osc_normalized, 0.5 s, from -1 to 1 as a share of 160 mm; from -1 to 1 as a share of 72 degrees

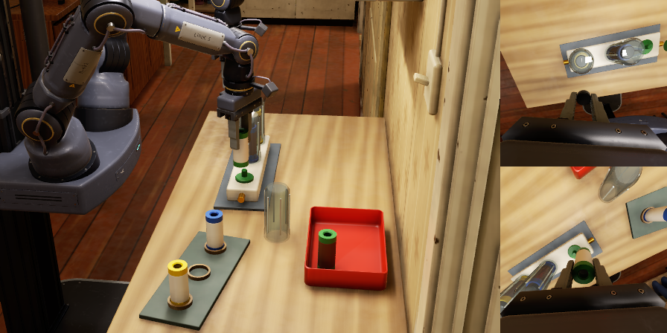R 478 -112 161, 0 0 -100, -44 -90 0, 35. L 415 134 211, 0 0 -100, -26 -97 0, 26. Base. Camera 700 -1549 839, -12 88 -46, 99 13 -1

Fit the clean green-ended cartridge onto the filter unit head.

[0.021, 0.157, -0.086, -0.002, 0.002, 0.030, 1.00, 0.000, 0.000, 0.000, 0.000, 0.000, 0.000, 1.00, 0.000, 0.000, 0.000]
